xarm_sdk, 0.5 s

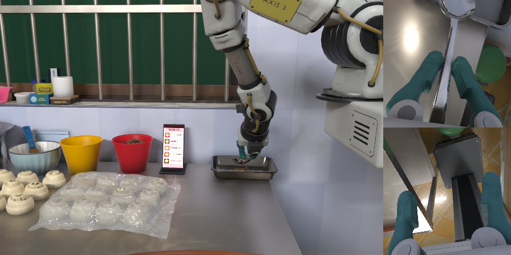R 403 20 318, 0 0 -100, 0 -100 0, 72. L 327 333 122, 60 6 -79, 8 -100 -1, 10. Camera -552 438 388, 97 5 -22, 6 -100 0
right.set_servo_cartesian([402.9, 20.0, 318.2, -180.0, 0.2, 0.0])
right.set_gripper_position(850)
left.set_servo_cartesian([327.4, 332.7, 121.9, -179.1, -37.4, 4.0])
left.set_gripper_position(121)

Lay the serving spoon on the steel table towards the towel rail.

right.set_servo_cartesian([401.2, 20.0, 318.8, -180.0, 0.1, 0.0])
left.set_servo_cartesian([260.4, 338.0, 86.8, -179.6, -54.2, 14.9])
left.set_gripper_position(90)
